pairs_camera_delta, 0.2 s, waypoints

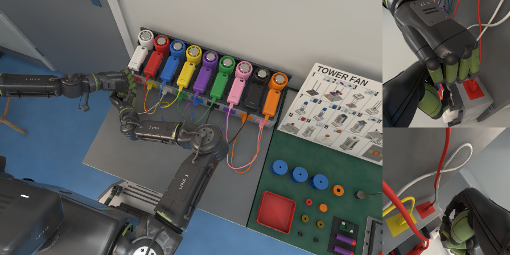R -242 -165 973, 19 -92 36, -85 3 53, 0, tips 18 40 106, 19 50 107, 7 45 63, -10 43 56, -22 42 51. L -236 -202 964, 34 -57 75, -93 -35 16, 0, tips 17 -37 107, 20 -51 108, 7 -45 63, -10 -43 56, -22 -42 51. Base. Camera 951, 1 -32 -95

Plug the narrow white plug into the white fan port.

R: position x=-1 y=+1 z=+0 thumb thumb_x=+0 thumb_y=+7 thumb_z=-4 index index_x=+1 index_y=-6 index_z=-4 middle middle_x=+0 middle_y=+0 middle_z=+0 ring ring_x=+0 ring_y=+0 ring_z=+0 little little_x=+0 little_y=+0 little_z=+0 | L: position x=+0 y=+0 z=+0 grip=+1 thumb thumb_x=+1 thumb_y=-6 thumb_z=-3 index index_x=+0 index_y=+4 index_z=-4 middle middle_x=+0 middle_y=+0 middle_z=+1 ring ring_x=+0 ring_y=+0 ring_z=+0 little little_x=+1 little_y=+1 little_z=+1 | base forward=+0 left=+0 turn_left=+0.0
